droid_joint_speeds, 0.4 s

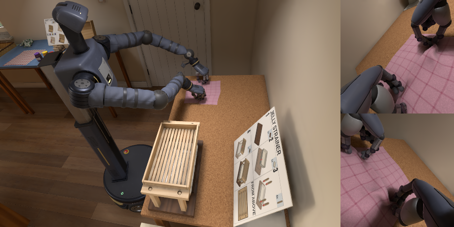R joints 67 -2 -98 64 33 -62 80, 597 99 13, 1 0 -100, 100 9 1, 0, tips 16 42 120, 23 57 123, 6 57 123, -10 42 56, -22 42 51. L joints 72 41 -102 59 119 -31 -44, 655 268 15, 1 -1 -100, -73 68 -1, 22, tips 13 -16 124, 24 -53 125, 7 -55 126, -9 -40 66, -21 -39 59. Torso joints 732. Base. Camera 475 -957 917, -6 73 -68, 98 -7 -16

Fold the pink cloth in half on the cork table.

[-0.08, -0.02, 0.12, 0.00, -0.09, -0.06, -0.06, 1.00, 0.000, 0.008, 0.000, -0.001, -0.007, 0.000, 0.000, -0.007, 0.000, 0.000, 0.000, 0.000, 0.000, 0.000, 0.000, 0.02, 0.04, -0.04, 0.09, -0.04, 0.04, 0.06, 0.84, 0.000, -0.013, 0.000, 0.001, 0.009, -0.002, 0.000, 0.013, 0.000, 0.000, 0.000, 0.000, 0.000, 0.000, 0.000, 0.000, 0.000, 0.000, 0.000]
